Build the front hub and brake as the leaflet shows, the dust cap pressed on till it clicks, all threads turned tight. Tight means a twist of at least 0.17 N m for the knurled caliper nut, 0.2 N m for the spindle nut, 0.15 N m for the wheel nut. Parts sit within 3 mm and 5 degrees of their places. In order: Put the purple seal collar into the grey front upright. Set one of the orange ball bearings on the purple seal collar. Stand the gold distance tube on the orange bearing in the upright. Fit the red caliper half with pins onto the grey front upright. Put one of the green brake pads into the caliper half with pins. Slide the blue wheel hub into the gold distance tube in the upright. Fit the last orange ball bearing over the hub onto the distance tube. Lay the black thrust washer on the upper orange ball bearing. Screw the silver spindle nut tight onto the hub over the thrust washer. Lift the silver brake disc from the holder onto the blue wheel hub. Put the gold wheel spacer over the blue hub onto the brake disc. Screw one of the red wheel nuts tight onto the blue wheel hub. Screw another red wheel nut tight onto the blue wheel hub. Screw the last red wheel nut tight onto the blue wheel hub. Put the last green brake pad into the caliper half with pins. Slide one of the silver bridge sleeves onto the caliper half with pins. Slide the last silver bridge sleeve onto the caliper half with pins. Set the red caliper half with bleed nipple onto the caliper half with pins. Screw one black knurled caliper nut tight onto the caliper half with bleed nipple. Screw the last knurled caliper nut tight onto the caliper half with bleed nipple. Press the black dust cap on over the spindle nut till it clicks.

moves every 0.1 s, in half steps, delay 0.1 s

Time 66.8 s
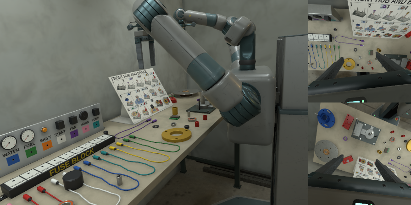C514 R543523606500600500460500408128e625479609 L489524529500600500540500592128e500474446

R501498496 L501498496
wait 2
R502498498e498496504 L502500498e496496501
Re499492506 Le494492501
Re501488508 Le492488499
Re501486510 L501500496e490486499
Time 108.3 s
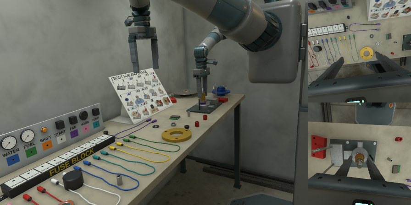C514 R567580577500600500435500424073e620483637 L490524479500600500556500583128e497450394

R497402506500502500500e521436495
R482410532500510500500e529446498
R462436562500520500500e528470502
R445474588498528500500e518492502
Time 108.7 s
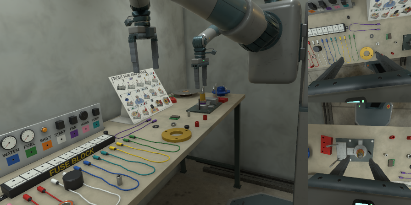C514 R566566578499600500434500425076e624474636 L490524479500600500556500583128e497450394

R435502603500532500500
R430516610500534500500
R430520610502534500500
R430522610502534500500
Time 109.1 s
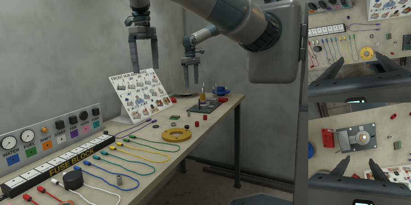C514 R553565598500600499420499441076e626474637 L490524479500600500556500583128e497450394

R428522610502534500500e466524496
R428524610502536500500e461524493
R427524612502536502500e449520488
R427526612502536502500e443526485
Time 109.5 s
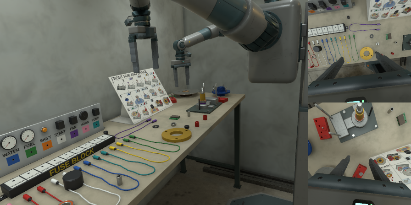C514 R540568617501600499409500459076e621478636 L490524479500600500556500583128e497450394

R428524610502534502500e438532482
R432528604502532500500
R438534593504530501500
R455540567504522502500
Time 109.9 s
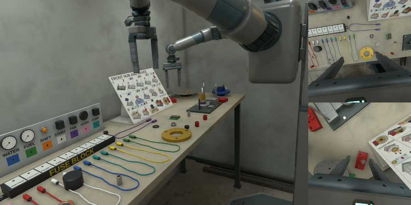C514 R529572634501600498403500477076e611483633 L490524479500600500556500583128e497450394

R473542541504514502500
R490530519
hold
hold
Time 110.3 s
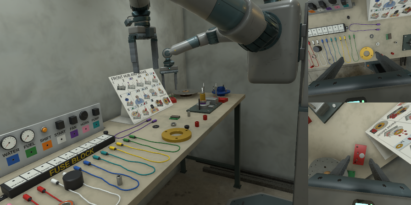C514 R522580644500600499401500487076e604489631 L490524479500600500556500583128e497450394

hold
hold
R502512498
R502528498
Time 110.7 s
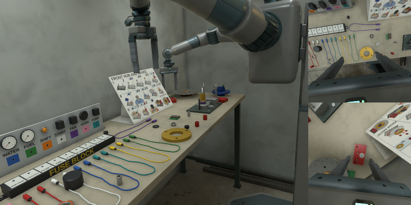C514 R522580644500600500401500487076e604490631 L490524479500600500556500583128e497450394

R502548498
R502558500
R502564500
R502566498
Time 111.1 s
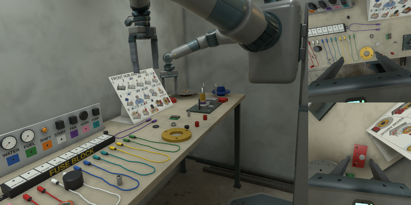C514 R522589644500600500401500487076e603494630 L490524479500600500556500583128e497450394

R502556498
R502542498
R502524500
hold
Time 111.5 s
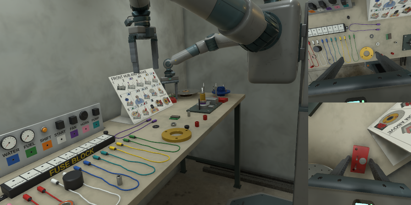C514 R522598644500600500401500487076e601500629 L490524479500600500556500583128e497450394

hold
hold
R502498498500500500460
R502498498500500500460
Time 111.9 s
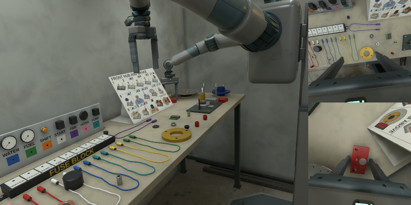C514 R522599644500600500401500487071e601501629 L490524479500600500556500583128e497450394

R502498498500500500460
R502498498500500500490
R502494498500500500490
R502478498500500500490
R502454498
R502420500e503456504
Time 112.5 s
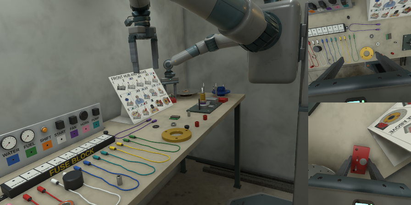C514 R522599644500600500401500487058e601501629 L490524479500600500556500583128e497450394

R504392499e511442505
R516380488500494500500e519430508
R532384474500488500500
R560406455500476500500
